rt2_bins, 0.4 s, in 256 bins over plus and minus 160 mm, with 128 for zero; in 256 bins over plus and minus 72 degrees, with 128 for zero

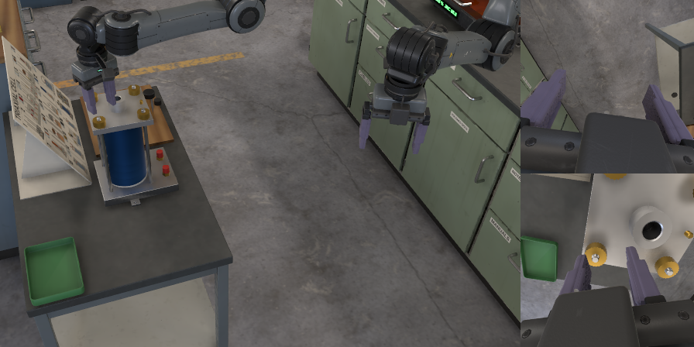R 259 -720 305, -1 1 -100, -77 63 1, 44. L 461 -55 432, 0 0 -100, 0 -100 0, 94. Base. Camera 1428 -233 1191, -74 -6 -67, -11 99 4

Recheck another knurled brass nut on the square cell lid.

0 142 125 121 128 128 137 135 128 128 128 128 128 128 0 128 128 128
